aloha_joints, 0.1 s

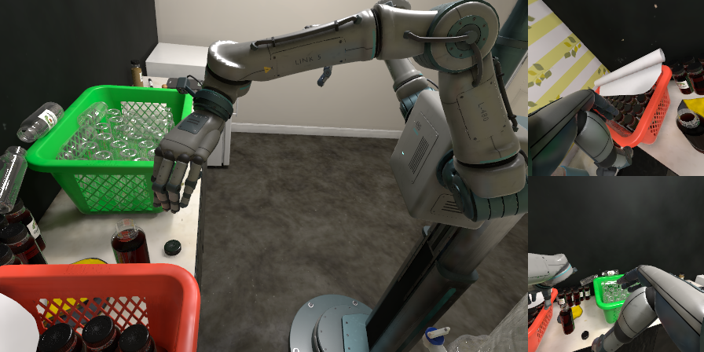R joints 139 43 88 125 52 84 -85, 454 31 474, 40 56 -73, 91 -31 26, 93, tips 15 -10 122, 21 103 119, 4 105 123, -13 105 119, -28 101 98. L joints 149 -7 -7 80 118 72 -110, 616 333 326, 3 18 -98, -28 -94 -18, 60, tips 15 -10 122, 21 -85 123, 4 -85 123, -12 -86 120, -28 -87 105. Torso joints 782. Camera 457 678 635, 5 -81 -58, -98 -15 12
[2.603, -0.122, -0.115, 1.403, 2.067, 1.260, -1.919, 0.64, 0.015, -0.010, 0.122, 0.021, -0.085, 0.123, 0.004, -0.085, 0.123, -0.012, -0.086, 0.120, -0.028, -0.087, 0.105, 2.426, 0.756, 1.529, 2.187, 0.899, 1.474, -1.481, 1.00, 0.015, -0.010, 0.122, 0.021, 0.103, 0.119, 0.004, 0.105, 0.123, -0.013, 0.105, 0.119, -0.028, 0.101, 0.098, 0.782]

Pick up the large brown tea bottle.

[2.529, -0.115, -0.102, 1.323, 2.064, 1.232, -2.043, 0.64, 0.015, -0.010, 0.122, 0.021, -0.085, 0.123, 0.004, -0.085, 0.123, -0.013, -0.086, 0.120, -0.028, -0.087, 0.106, 2.424, 0.758, 1.528, 2.191, 0.897, 1.472, -1.478, 1.00, 0.015, -0.010, 0.122, 0.021, 0.103, 0.119, 0.004, 0.105, 0.123, -0.013, 0.105, 0.119, -0.028, 0.101, 0.098, 0.784]
